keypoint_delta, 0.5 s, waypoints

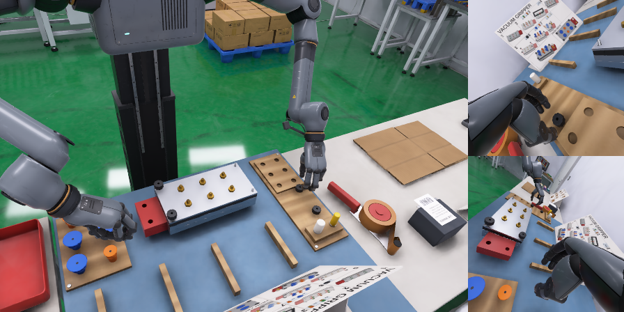R -217 638 407, 0 100 0, 99 -1 12, 39, tips 17 19 123, 26 74 125, 6 75 124, -13 40 67. L 305 759 718, 1 100 -1, -12 1 99, 39, tips 17 -19 124, 26 -74 124, 6 -75 125, -13 -40 66. Base. Camera 821, 6 68 73, 100 -9 0

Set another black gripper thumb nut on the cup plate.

R500500500495500500504500501t500500500i500500500m500500500r500500500 L489529496500500498500502507t500497500i500502500m500503500r500500500 B500500500
